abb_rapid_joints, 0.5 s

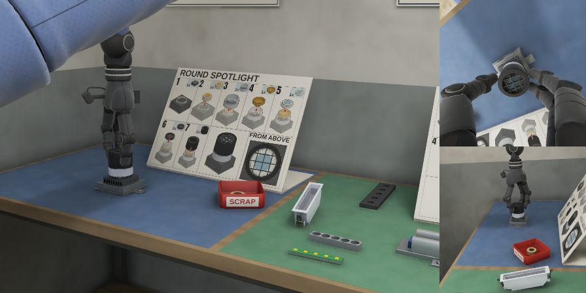R joints 122 31 -117 112 -71 21 121, 706 -130 87, 0 0 -100, 68 74 0, 60, tips 0 -42 176, 15 41 178, -15 40 178. Torso joints 505. Base. Camera -357 -812 402, 90 36 -23, 38 -93 1
MoveAbsJ [121.9,31.1,-117.3,112.3,-70.7,21.2,120.9], vmax, fine, tool0;
g_MoveTo 59.8;
Set_thumb [0.0,-41.8,176.0];
Set_index [15.2,40.5,178.0];
Set_middle [-15.2,40.5,177.7];
Set_torso [505.1];
Set_base [0.0,0.0,0.0];

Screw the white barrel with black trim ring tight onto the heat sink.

MoveAbsJ [123.9,30.3,-120.4,112.6,-67.6,21.8,68.2], vmax, fine, tool0;
Set_thumb [0.0,-42.1,176.0];
Set_index [15.2,40.9,178.0];
Set_middle [-15.2,40.8,177.7];
Set_torso [506.5];
Set_base [-0.2,0.0,0.0];
